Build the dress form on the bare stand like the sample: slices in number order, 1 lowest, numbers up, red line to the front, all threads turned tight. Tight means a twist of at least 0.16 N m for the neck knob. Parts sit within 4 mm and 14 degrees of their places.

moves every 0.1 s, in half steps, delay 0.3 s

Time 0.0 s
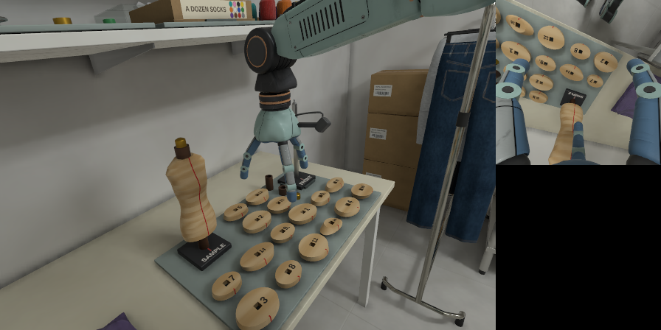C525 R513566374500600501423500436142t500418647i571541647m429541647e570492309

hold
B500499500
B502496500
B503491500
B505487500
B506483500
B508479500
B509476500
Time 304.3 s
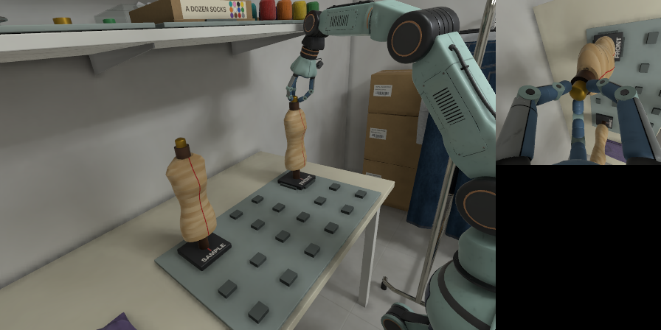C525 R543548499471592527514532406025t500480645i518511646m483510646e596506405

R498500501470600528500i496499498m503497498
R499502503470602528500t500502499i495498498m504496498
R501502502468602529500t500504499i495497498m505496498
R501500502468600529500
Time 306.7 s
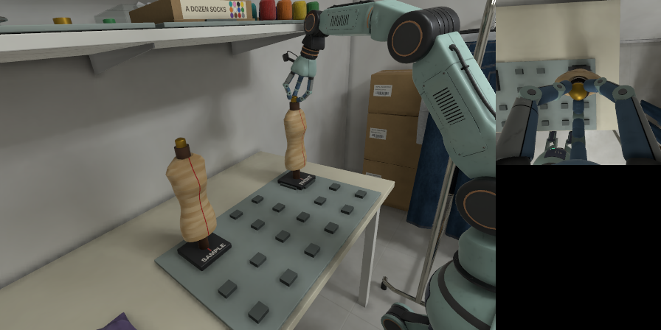C525 R543548499471592526596527510022t500480646i517507645m484510646e596506405

R501502502471594525500t500499500i501501500m499500500
R500502500482558515500t500497501i502501500m498500500
hold
Rt500499500
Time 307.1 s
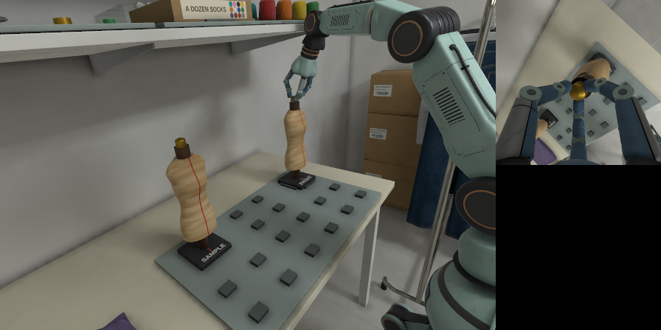C525 R543548499471592526572539443023t500481646i518507645m483511646e596506405

R500498500500500500500
hold
R500500500501492497500
R500500500513456489500
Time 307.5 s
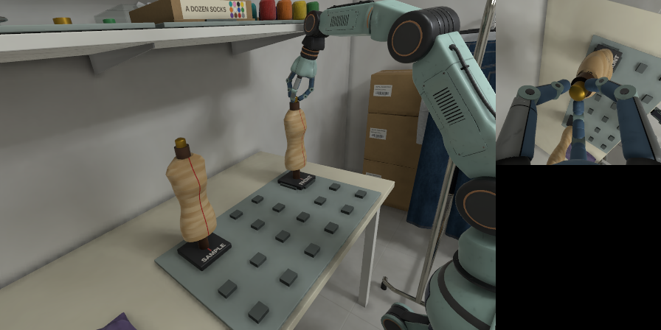C525 R543548499471592526552538424027t500478646i519508645m481511646e596506405

R501500502526420478500t500499500i500501500
R500500500532402471500i501502501m499501500
R500500500532398471500t500499500i501502501
R500500500530398472500
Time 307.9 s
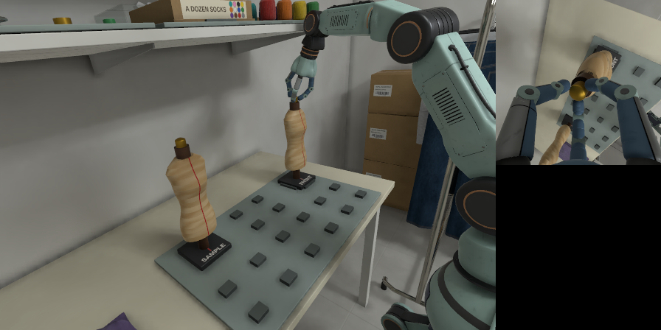C525 R543548499471592526570539440027t500478646i519508645m481511646e596506405

R500500500530400472500
R500500500533400473500i500501500
R500500500531400474500
R500500500530400472500
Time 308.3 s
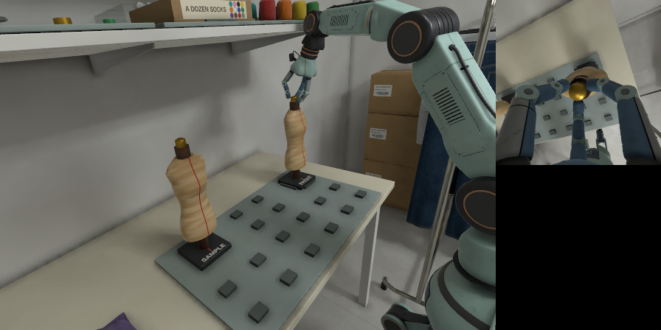C525 R543548499471592526596528506030t500477646i520510646m480512646e596506406

R498502501532400471500t500499500i501501500
R500500500532398471500m499500500
R500500500530400472500
R500500500530400472500
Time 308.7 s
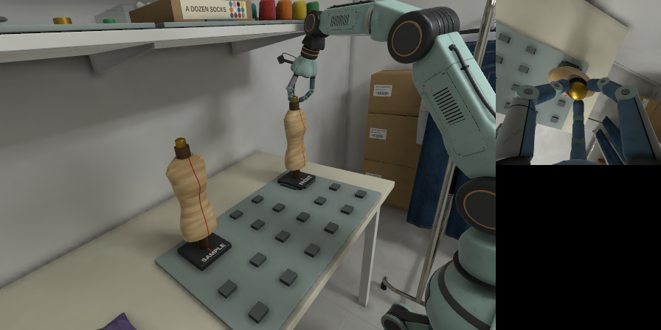C525 R543548500471592526558495581030t500477646i520511646m480512646e596506405

R500500500530400472500
R500500500532398471500
R500500500532398471500
R500500500532398471500
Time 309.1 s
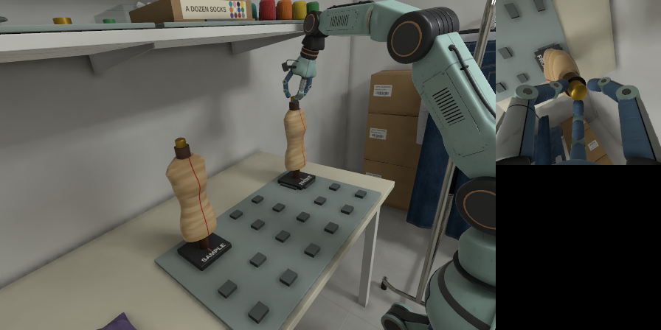C525 R543548499471592526483468593032t500476646i521512646m479512646e596506406

R500500500532398471500
R500500500532398471500
R500500500530398472500
R500500500530398472500
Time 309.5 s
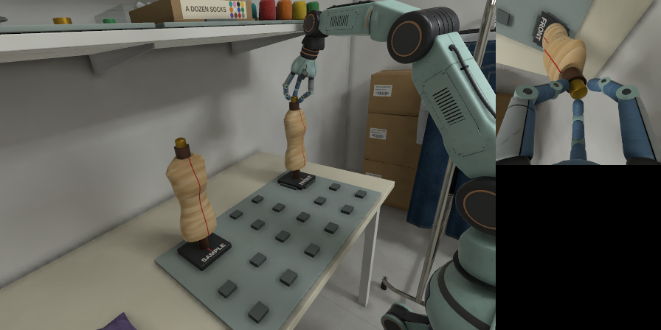C525 R543548500471592527418462543032t500476646i521512646m479512646e596506405

R500500500532398471500
R500500500533400473500
R500500500533400473500
R500500500532398471500
